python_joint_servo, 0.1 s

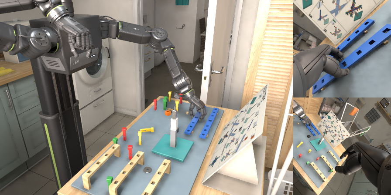R joints 25 113 10 138 110 -65 36, 347 -257 1291, 0 0 -100, 96 26 0, 14, tips 13 20 105, 13 58 105, 5 36 62, -8 34 55, -18 33 50. L joints 79 37 -120 76 40 -32 80, 612 229 870, 0 0 -100, -100 0 0, 26, tips 13 -20 105, 20 -58 105, 5 -58 105, -8 -34 55, -18 -32 50. Torso joints 833. Base. Camera 860 -811 1476, -41 80 -43, 89 45 -2
right.servo_j([0.432, 1.974, 0.177, 2.413, 1.927, -1.138, 0.620])
right.gripper.move(0.014)
right.move_thumb(0.013, 0.020, 0.105)
right.move_index(0.013, 0.058, 0.105)
right.move_middle(0.005, 0.036, 0.062)
right.move_ring(-0.008, 0.034, 0.055)
right.move_little(-0.018, 0.033, 0.050)
left.servo_j([1.371, 0.642, -2.096, 1.327, 0.701, -0.566, 1.397])
left.gripper.move(0.026)
left.move_thumb(0.013, -0.020, 0.105)
left.move_index(0.020, -0.058, 0.105)
left.move_middle(0.005, -0.058, 0.105)
left.move_ring(-0.008, -0.034, 0.055)
left.move_little(-0.018, -0.032, 0.050)
torso.move(0.833)
base.move(0.000, 0.000, 0.000)

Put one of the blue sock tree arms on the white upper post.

right.move_thumb(0.012, 0.021, 0.105)
right.move_middle(0.005, 0.037, 0.062)
right.move_little(-0.017, 0.032, 0.050)
left.servo_j([1.388, 0.650, -2.099, 1.350, 0.712, -0.573, 1.385])
left.gripper.move(0.023)
left.move_thumb(0.013, -0.022, 0.104)
left.move_index(0.020, -0.054, 0.105)
left.move_little(-0.017, -0.033, 0.049)
